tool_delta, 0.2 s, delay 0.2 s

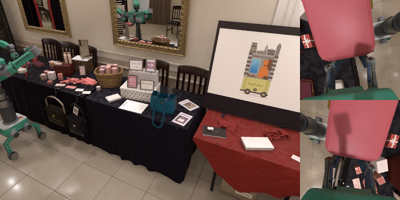R -1542 1078 2607, -24 96 13, 47 0 88, 45. L -1725 1078 2703, 24 96 -12, -46 0 -89, 44. Base. Camera 1345, 0 52 85, 100 1 0

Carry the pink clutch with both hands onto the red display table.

R500499499500501499499 L507501500500501500499 B488435501
